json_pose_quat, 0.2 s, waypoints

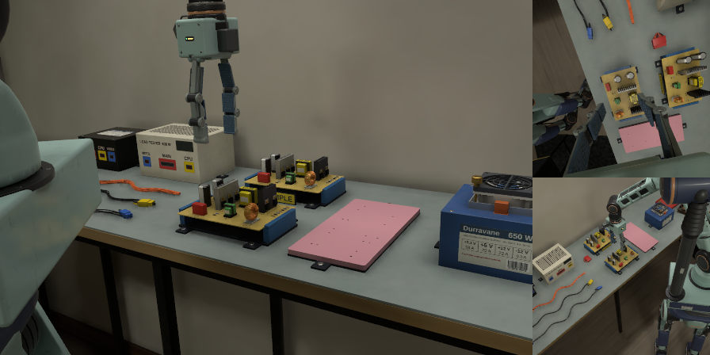R 229 461 184, 0 0 -100, 60 80 0, 71. Base. Camera 266 -428 350, 5 96 -28, 100 -7 -5
{"arm": {"position": [0.229, 0.461, 0.184], "rotation": [0.001, -0.318, -0.948, 0.001], "gripper": 0.071}, "base": [0.000, 0.000, 0.000]}

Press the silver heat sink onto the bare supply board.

{"arm": {"position": [0.221, 0.443, 0.205], "rotation": [0.001, -0.318, -0.948, 0.003]}}
